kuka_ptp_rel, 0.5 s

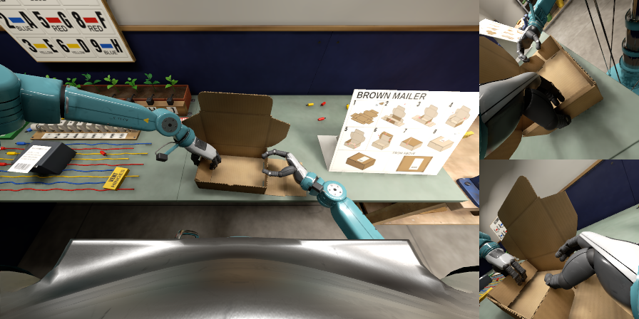R joints -9 26 -16 103 107 -28 -13, 388 -93 78, 9 97 -24, 99 -6 13, 43, tips 18 21 124, 21 79 125, 6 79 125. L joints 96 33 -130 98 -65 29 132, 402 128 45, 0 14 -99, 2 99 14, 30, tips 13 -23 124, 21 -68 125, 4 -68 125. Torso joints 472. Base. Head 0 57. Camera 94 0 566, 54 0 -84, 0 -100 0

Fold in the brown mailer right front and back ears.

R: PTP_REL {A1 0.06, A2 0.06, A3 -0.01, A4 0.04, A5 -0.07, A6 0.02, A7 0.17}
R: GRIP(67.3)
R: SET_thumb({thumb_x -3.7, thumb_y -5.2, thumb_z -1.5})
R: SET_middle({middle_x -1.1, middle_y -0.3, middle_z -0.1})
L: PTP_REL {A1 -1.78, A2 1.05, A3 1.76, A4 -1.62, A5 1.37, A6 2.34, A7 -5.10}
L: GRIP(0.0)
L: SET_thumb({thumb_x 3.8, thumb_y -35.7, thumb_z -16.5})
L: SET_index({index_x -0.7, index_y 24.6, index_z -9.1})
L: SET_middle({middle_x -0.1, middle_y 14.4, middle_z -5.0})
